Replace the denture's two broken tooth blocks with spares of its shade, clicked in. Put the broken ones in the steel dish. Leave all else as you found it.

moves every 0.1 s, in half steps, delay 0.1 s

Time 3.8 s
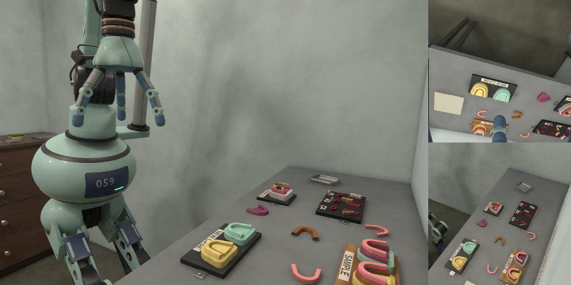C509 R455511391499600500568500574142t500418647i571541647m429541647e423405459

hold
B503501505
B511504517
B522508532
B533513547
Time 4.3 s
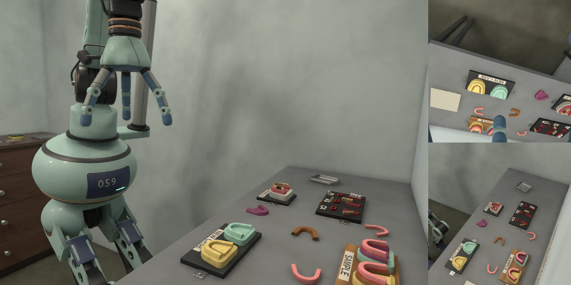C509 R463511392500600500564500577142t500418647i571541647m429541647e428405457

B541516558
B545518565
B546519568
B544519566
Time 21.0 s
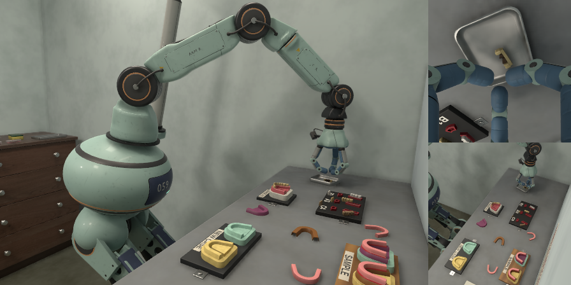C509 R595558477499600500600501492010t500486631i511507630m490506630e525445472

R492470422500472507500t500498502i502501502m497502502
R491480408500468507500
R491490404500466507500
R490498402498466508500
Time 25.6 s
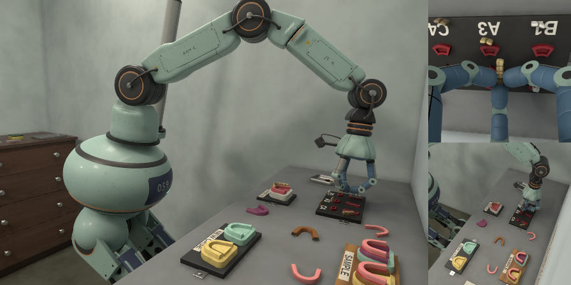C509 R585557430488599495588513545007t500488633i510507633m491505633e522446451

R421476507504508502500
R410484508505508501500
R406494508505510501500
R406500508505510501500
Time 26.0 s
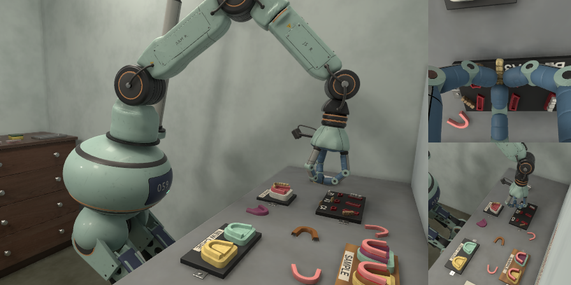C509 R566554432488599499591512540007t500488633i510507633m491505633e512432451

R413502509505510501500
R425502506505508501500
R446502506504506502500
R463504503
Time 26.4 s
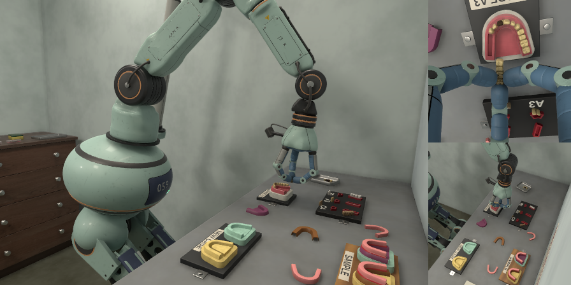C509 R549554434488599503593511534007t500488633i510507633m491505633e505425451

R480512502501502502500
R491516501
R496512500
hold
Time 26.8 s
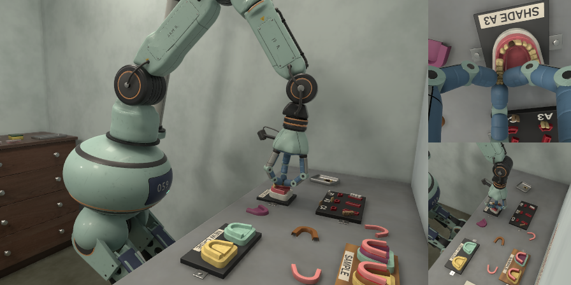C509 R546557434487599504594511534007t500488633i510507633m491505633e505425450

hold
hold
R502500499500504500500
R502502499497508499500
R500504500495508499500
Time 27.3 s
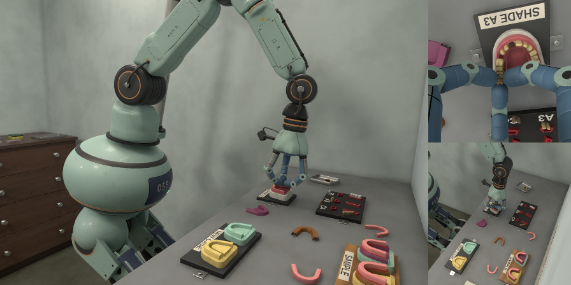C509 R546557434487599504594511531007t500488633i510507633m491505633e505425450

R500504500
R500508500497502499500
R500512500
R500512500
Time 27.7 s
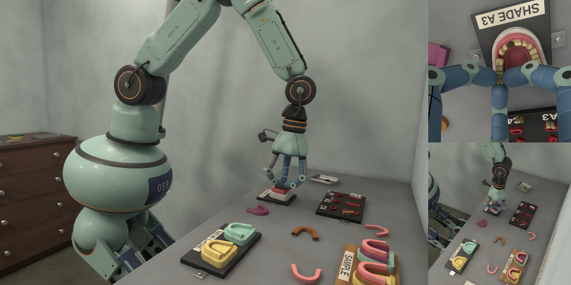C509 R546558434488599501595511528007t500488633i510507633m491505633e506426451

R500510500
hold
hold
Rt500503498i497496498m501500500
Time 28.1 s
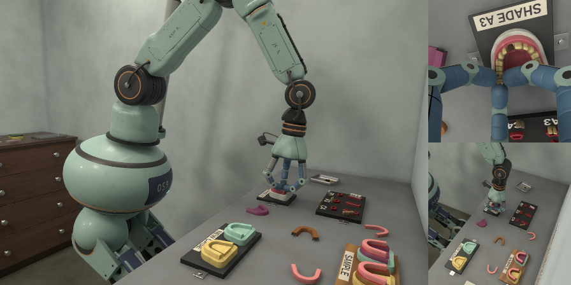C509 R546560434488599501595511528007t500488633i510507633m491505633e506426450

Rt500501499i499499499m501500500
Rt500499500i501501500m499501500
Rt500496500i503502500m497501500
Rt500495500i504503500m496502500
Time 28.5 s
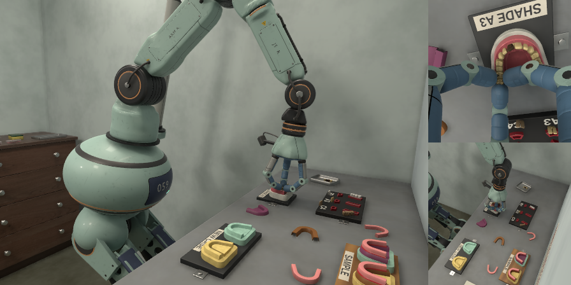C509 R546560434488599501595511528008t500488633i511507633m491506633e506426450

Ri504502500m496502500
hold
Ri503501501
hold
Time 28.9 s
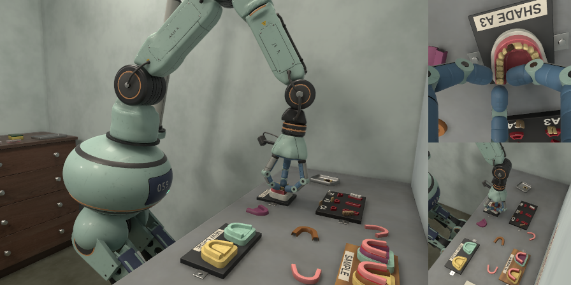C509 R546560434488599501595511528017t500483633i515509633m487508633e506426450

Ri502501501
hold
R500498500
R500496500
R500494500500500496500i499500500m499500500
R498492501498500489500i498499500
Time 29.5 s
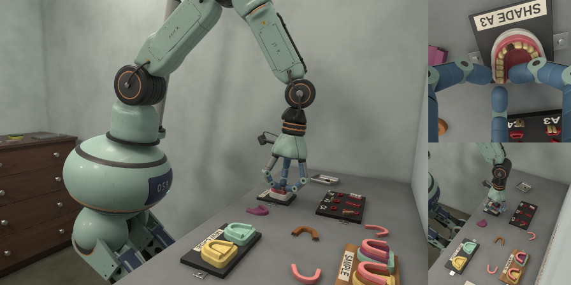C509 R546559434490600501596509528018t500483633i516509633m486508633e505425451

R495490503498500485500i498499499
R495490503497500483500
R497494502498500489500
hold
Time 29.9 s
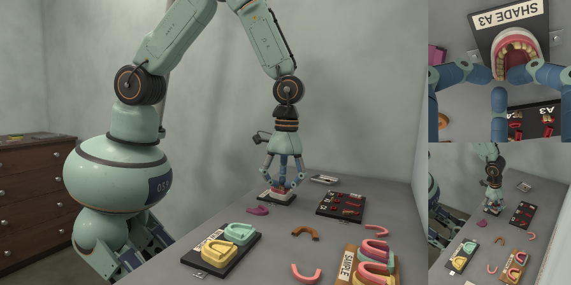C509 R545557435500600500596500528017t500483633i514509633m486508633e501421452

hold
R499502503t500505500i496497500m505498500
R496502505
R496500505t500505500i496497500m505498500
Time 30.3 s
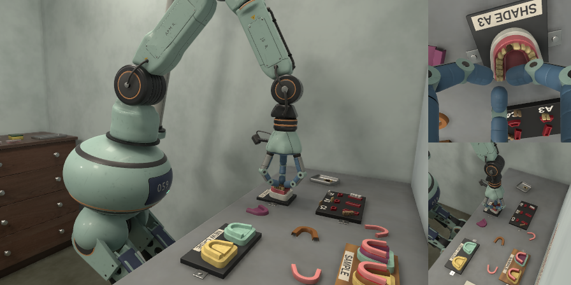C509 R545557435500600500596500528011t500486633i512507633m488507633e501421452

R496500505t500505500i496497500m505497500
R498502504t500505500i496498500m505497500
R500504500t500505500i496498500m505497500
R500506500t500505500i495498500m504497499
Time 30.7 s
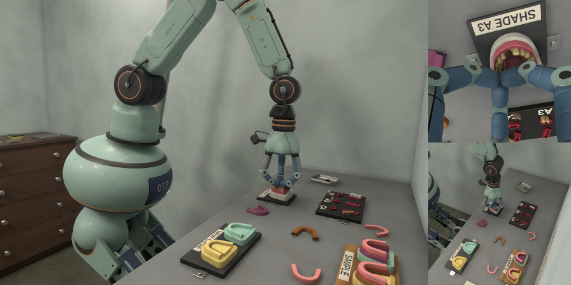C509 R545558436500600500596500528001t500492633i508504633m493504634e501421452

R500506500t500503498i497498498m504497497
R500508500t500503498i496498497m505497497
R500514500t500511492i486492488m515491488
R500518500t500518485i478487477m523486476
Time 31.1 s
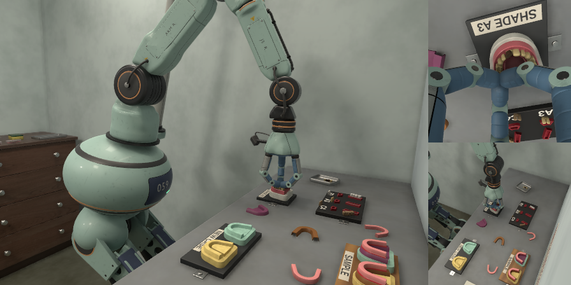C509 R545558436500600500596500528000t500493633i507504633m495504633e502422452

R498524501t500522481i473485470m526484469
R498526501t500520483i475486473m525485472
R498530501
R498532501
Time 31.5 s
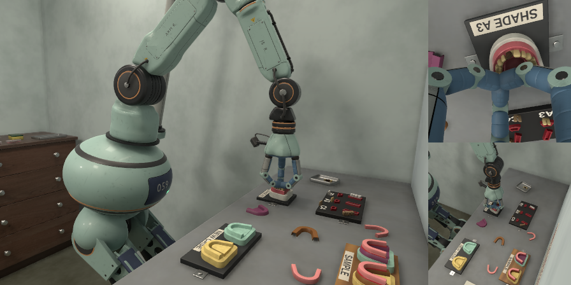C509 R545559436500600500596500528000t500494631i506503631m495504631e502422452

R498534501
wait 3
R498518501
R498502501t500519485i475486475
R498490504503498501500t500513490i481490483m519488482
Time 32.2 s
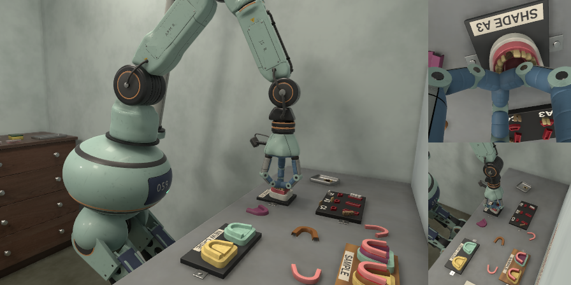C509 R545559436500600500596500528000t500495631i506503631m495504631e502422452

R497482506502494499500t500501497i495498495m504497494
R494484513500488500500t500492500i505504500m493503500
R492494518500482500500t500494501i504503501m494503501
R491500521500478500500i504503502
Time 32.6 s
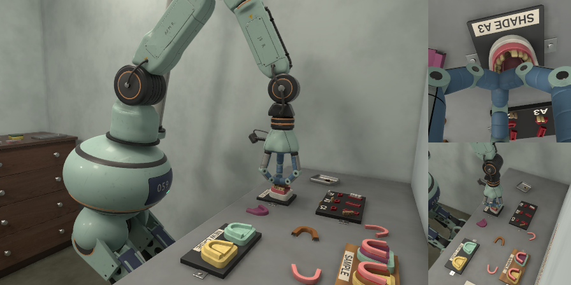C509 R544556438500600500593500536005t500489631i509505631m491505631e500420453

R491502524500476500500
R491502521500480500500
R494500513500486500500
R497500506
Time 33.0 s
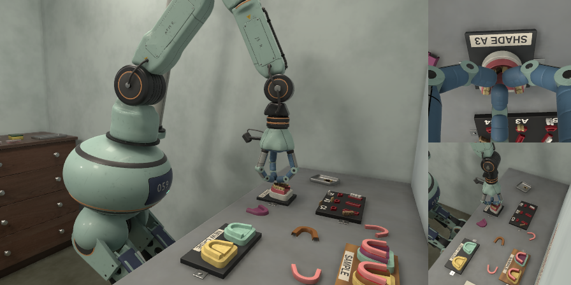C509 R542556442500600500587500549008t500488632i511506632m490506633e499419455

hold
hold
R500510500
R498520501
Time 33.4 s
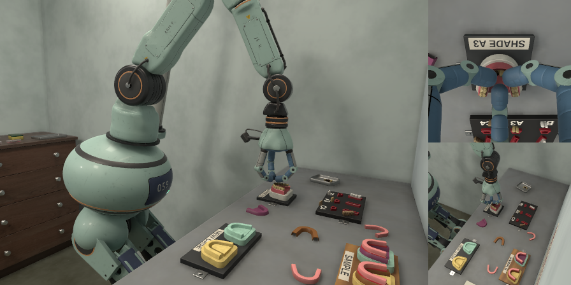C509 R542557443500600500586500550008t500488632i511506632m490506633e500419455

R498522501498500501500
R500518500
R500510500
hold
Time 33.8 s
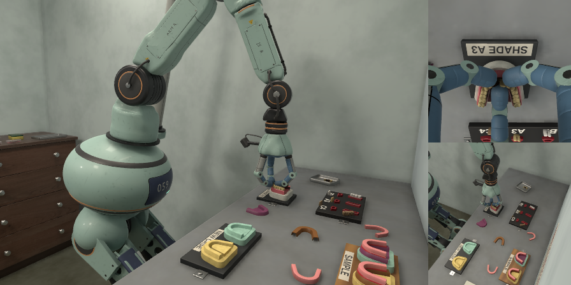C509 R542560443500600500586500550008t500488632i511506632m490506632e502421455

Rt500499501
Rt500504501i497498501m503498501
hold
Rt500499501i496498501m499500501
Rt500503497i495497496m505497496
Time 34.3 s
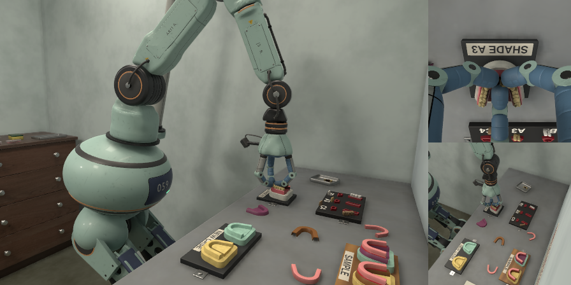C509 R541560443500600500586500550005t500490633i509505633m490506633e501421455

R500508500t500511491i485492486m515491486
Rt500518485i477488476m524487476
Rt500520483i475488474m526485473
Ri476489475
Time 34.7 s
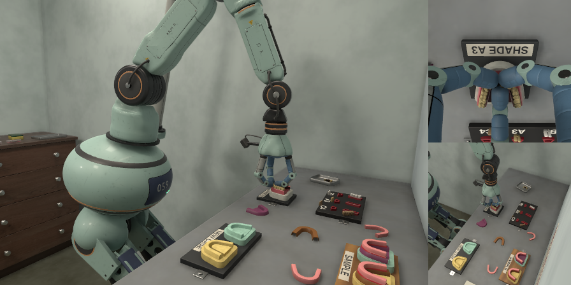C509 R541561443500600500586500550004t500490632i509503631m490506632e502421455

Rt500519484
Rm525484473
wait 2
R500502500
R500500500
R500498500i475490475
R500496500
R501494502
R501492502
R500490500
R500488500
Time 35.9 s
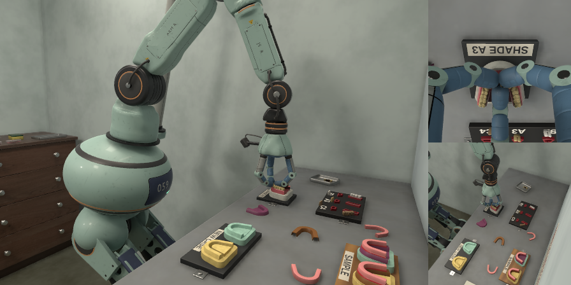C509 R541560443500600500586501550003t500491633i508503632m491506633e501421455

R500486500t500519481i475490473m525483470
R500492500
R500494500
R500494500
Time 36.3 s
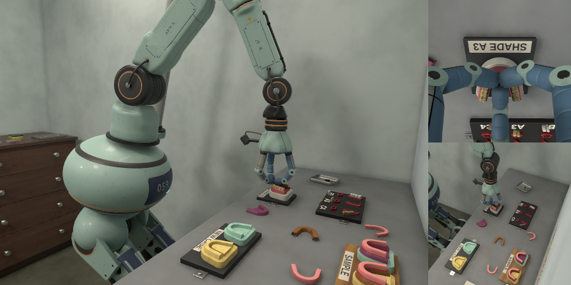C509 R541558443500600500586500550003t500491633i508503632m491506633e500419455

R500494500t500519482i474491474m525483471
R500496500
R500498500
hold
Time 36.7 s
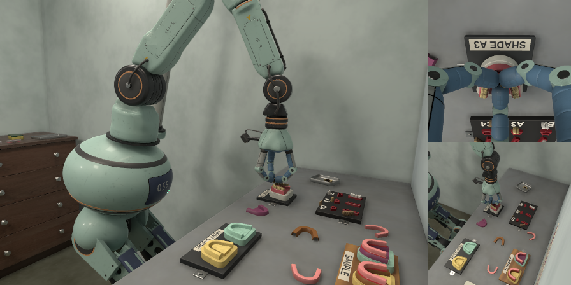C509 R541557443500600500586500550003t500491633i508503632m490506633e499419455

hold
R506492506501502502500
R514484513501506502500
R529488527500510500500
R546496540499514498500
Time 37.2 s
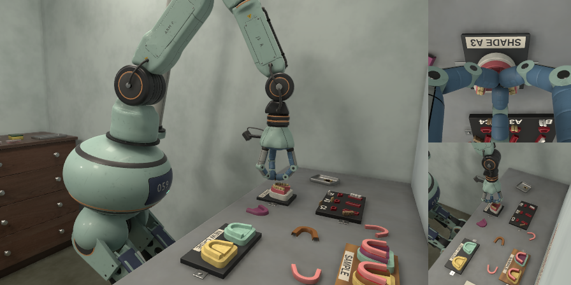C509 R544555445499600500588501548003t500491633i508503632m490506633e499419457

R564498555500520500500i474492475
R575498565502524499500
R578498568502524499500
R579498570502524499500
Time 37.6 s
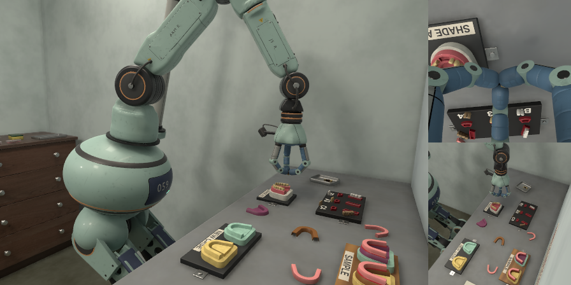C509 R558554457499600500594501533003t500491633i508503632m490506633e506423463

R579498570502526499500i474493475m524482471
R579500570502526499500
R578504568499524498500
R574510564499522498500
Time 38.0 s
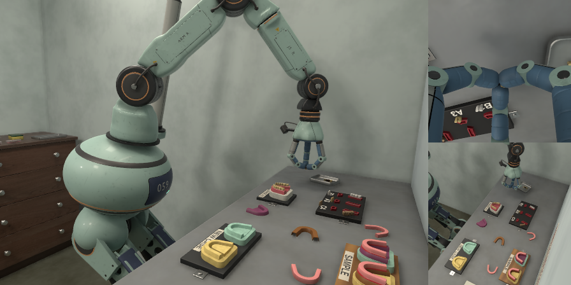C509 R576554473499600500599501514003t500491633i508503632m490506633e515432470

R561522553502518499500
R545534538502514499500
R527536523501508497500
R514530513501504497500i474494475m524481470
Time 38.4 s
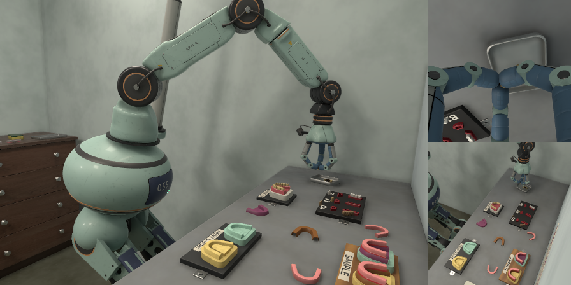C509 R588560483499600500600501502003t500491633i508503632m490506633e523442475

R505516504
hold
R500500500500500500500
hold
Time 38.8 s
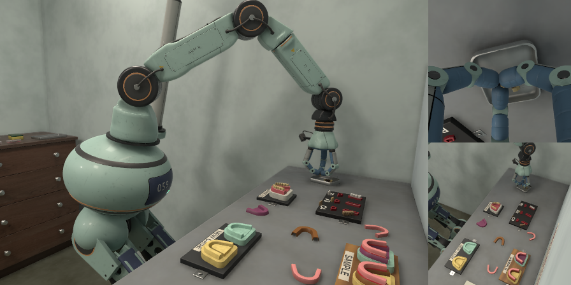C509 R589563484500600500600500500003t500491633i508503632m490506633e524443475

hold
R498506501
R498514501
R499516503
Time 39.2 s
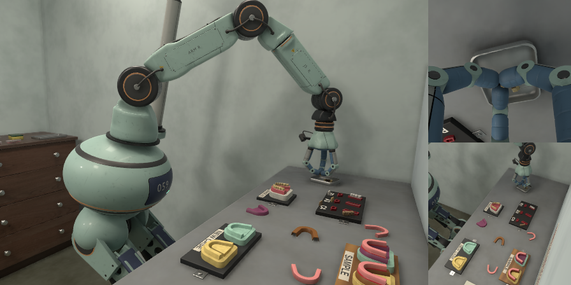C509 R589564485500600500600500500003t500491633i508503632m490506633e524444475

R499514503t500514487i479493482m520486479
Rt500505496i492498495m508494494
Rt500499500i501500500m499500500
Rt500497500i503502500m497502500
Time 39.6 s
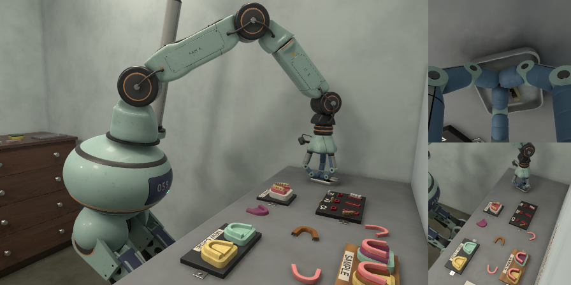C509 R589566485500600500600500500004t500491633i508503632m491506633e525445475

Rt500495500i505503500m495503500
Rt500492500i506505500m494504500
Rt500495500m497501500
hold
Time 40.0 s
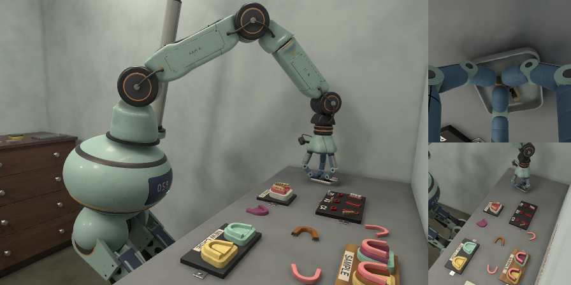C509 R589566485500600500600500500015t500484633i513506632m486509633e525445475

Ri501501501
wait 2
R500498500
R500494500
R500486500
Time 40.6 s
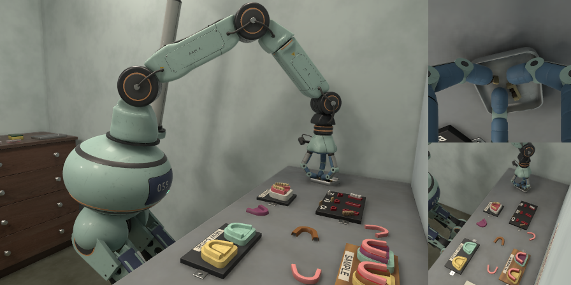C509 R589566485500600500600500500018t500483633i515508633m485509633e524445475

R500482500
hold
hold
R500500500
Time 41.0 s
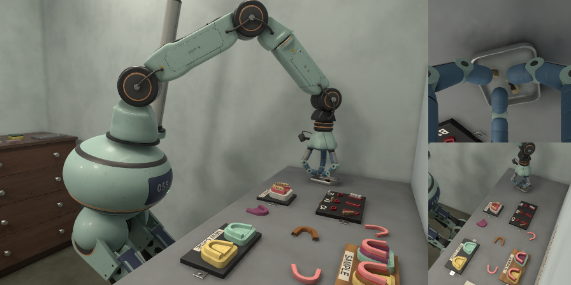C509 R589563485500600500600500500018t500483633i515508633m485509633e524443475

hold
R500498500i498500499m501499499
R499492498500504500500t500501500i499500500m501499500
R499484494500508500500
R496480486502514499500
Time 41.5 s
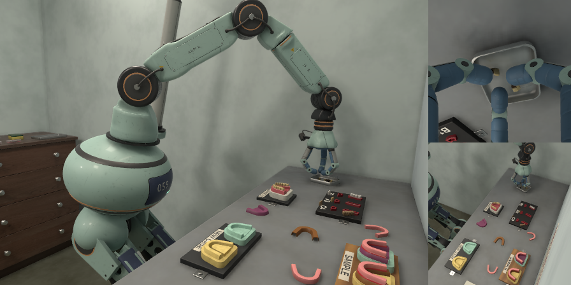C509 R589561484500600500600500498016t500484633i514508633m486508632e523442475

R495476480502520499500
R494472473500528500500
R493472467500532500500
R492476466502534499500
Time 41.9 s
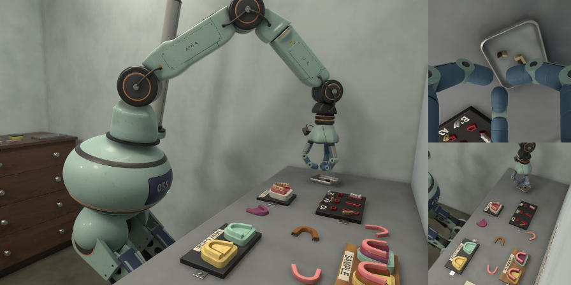C509 R587555479501600500598499478016t500484633i514508633m486508633e520437472

R492486466502536499500
R493492465500536500500
R493498465500536500500
R493500465502536499500
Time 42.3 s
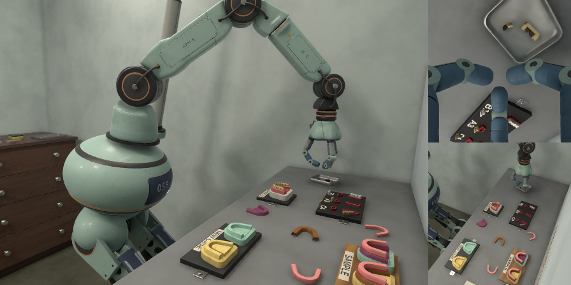C509 R586553471501600501588499452016t500484633i514508633m486508633e518435468

R492500466501536497500
R492498466499536498500
R492500466500536500500
R493500465500536500500
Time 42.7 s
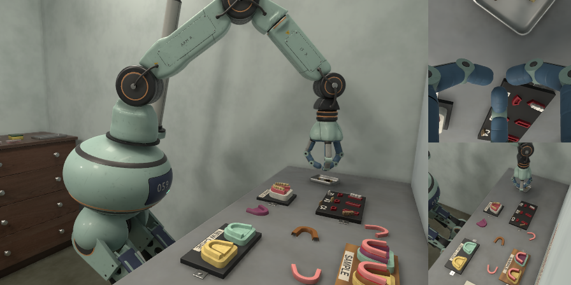C509 R584553463503600501571498429016t500484633i514508633m486508633e516434465

R493500465500534500500
R492500466501536497500
R492500466501536497500
R492500466499536498500
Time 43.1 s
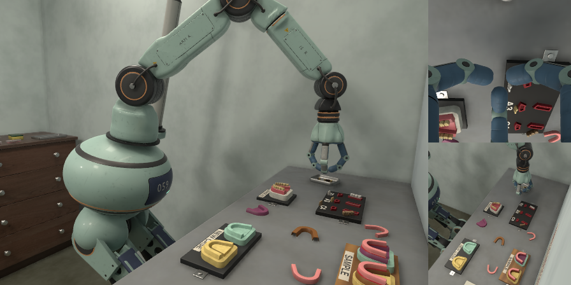C509 R582553455504600500546498411016t500484633i514508633m486508633e515433461

R493500465500536500500
R492500466500536500500
R492500466499534498500
R493500467499534498500
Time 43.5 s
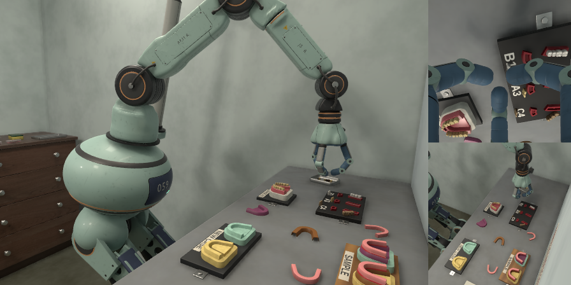C509 R581553448505600499523498403016t500484633i514508633m486508633e514432458

R493500467500536500500
R492500466499536498500
R492502466499536498500
R493506465499534498500
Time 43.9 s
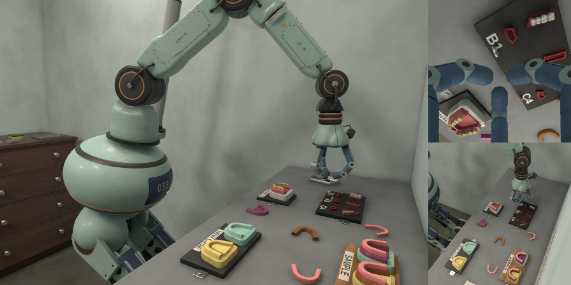C509 R579553440505600497496497400016t500484633i514508633m486508633e513432455

R494512466500534500500
R494518469500532500500
R494522473497528499500
R495518480497520499500
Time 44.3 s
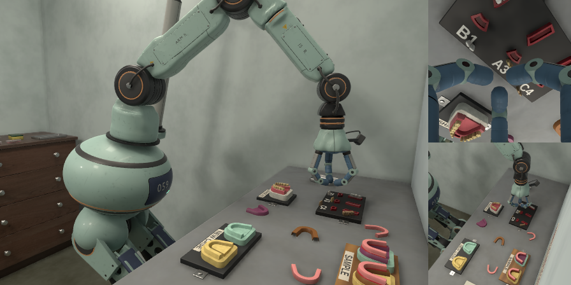C509 R578557433505600495472497404016t500484633i514508633m486508633e514434452

R497512488500512500500
R499508494500506500500
hold
hold
